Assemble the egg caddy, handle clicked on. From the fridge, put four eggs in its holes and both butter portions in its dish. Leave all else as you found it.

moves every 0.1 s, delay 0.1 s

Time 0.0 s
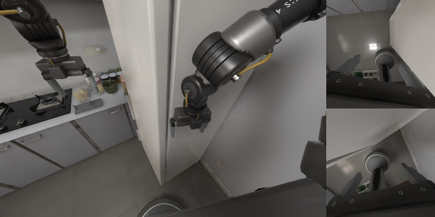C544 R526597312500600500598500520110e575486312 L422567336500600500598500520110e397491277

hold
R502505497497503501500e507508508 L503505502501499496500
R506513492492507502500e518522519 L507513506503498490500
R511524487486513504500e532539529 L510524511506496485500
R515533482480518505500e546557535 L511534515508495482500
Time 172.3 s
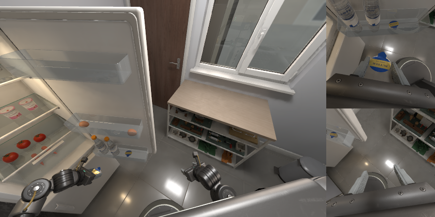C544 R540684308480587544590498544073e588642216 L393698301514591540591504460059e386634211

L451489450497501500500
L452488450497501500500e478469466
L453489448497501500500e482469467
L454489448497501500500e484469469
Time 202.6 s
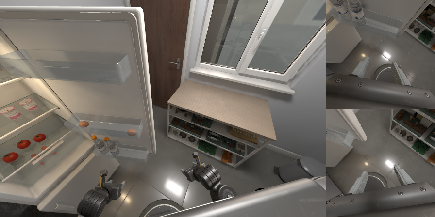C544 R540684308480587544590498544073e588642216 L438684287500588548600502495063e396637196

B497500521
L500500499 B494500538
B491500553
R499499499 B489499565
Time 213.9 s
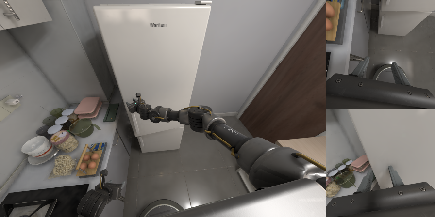C544 R440631403437526573575499566044e542596331 L438684287500588548600502495063e396637196

R494499525500503500500
R496499521500503500500
R498499515
R499500509
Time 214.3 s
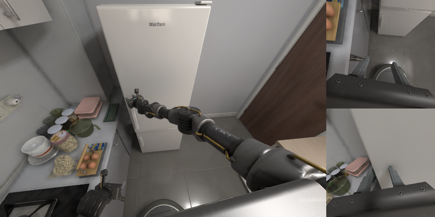C544 R437631414440526575578500562044e528594327 L438684287500588548600502495063e396637196

R500500504
hold
hold
hold
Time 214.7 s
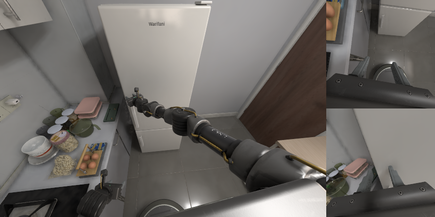C544 R437631416440526576579500562044e524593325 L439684287500588548600502495063e396637196

hold
hold
hold
hold
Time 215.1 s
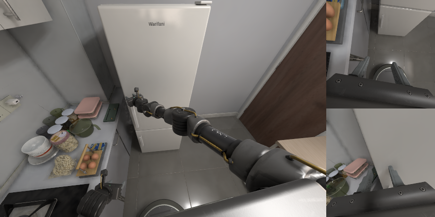C544 R437631416441526576579500562044e524593325 L439684287500588548600502495063e396637196

hold
hold
R501502490500500500536
R503504478e530507511
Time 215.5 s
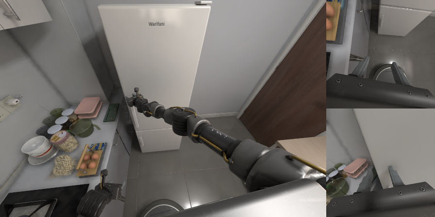C544 R437631416441526576579500562044e524593325 L438684287500588548600502495063e396637196

R508509463501498502500e544513512
R511514453502496503500e545518508
R509522447502497502500e535523500
R504523448502499500500e520522494
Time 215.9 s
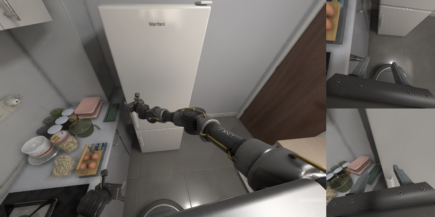C544 R439635403438524575577501563077e539598329 L438684287500588548600502495063e396637196

R500521457500502499500e508517492
R500516470498504498500e501512493
R499509485
R500503495
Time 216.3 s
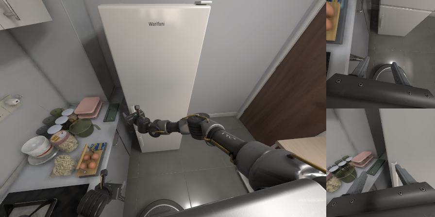C544 R441643386440525576578500562080e544605327 L439684287500588548600502495063e396637196

hold
hold
hold
hold
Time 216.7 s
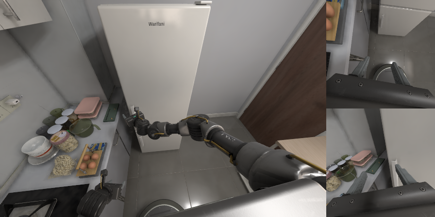C544 R440644385441526576579500561080e544605326 L438684287500588548600502495063e396637196

hold
hold
hold
hold
